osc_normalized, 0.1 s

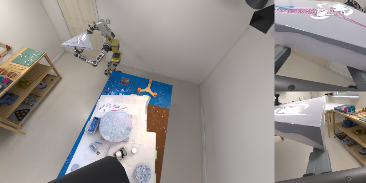R 503 -133 1119, 38 91 -15, 92 -37 8, 0. L 469 280 1117, 27 -93 -24, -96 -26 -6, 110. Base. Camera -627 1850 2489, 2 -56 -83, -99 -14 7

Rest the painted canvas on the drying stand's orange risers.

[0.000, 0.000, 0.000, 0.000, 0.000, 0.000, 0.99, 0.000, 0.000, 0.000, 0.000, 0.000, 0.000, -1.00, -0.014, -0.001, -0.018]
